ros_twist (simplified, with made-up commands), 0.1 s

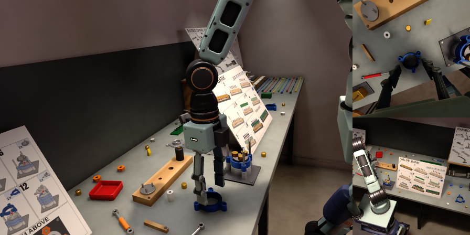R 374 253 55, 0 -1 -100, -18 -98 1, 70. Base. Camera 167 706 411, 50 -80 -31, -86 -49 -12

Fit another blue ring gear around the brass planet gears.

twist: {linear: {x: 0.000, y: -0.001, z: -0.015}, angular: {x: 0.00, y: 0.00, z: 0.00}}
gripper: {position: 0.070}
cmd_vel: {linear: {x: 0.000, y: 0.000}, angular: {z: 0.00}}
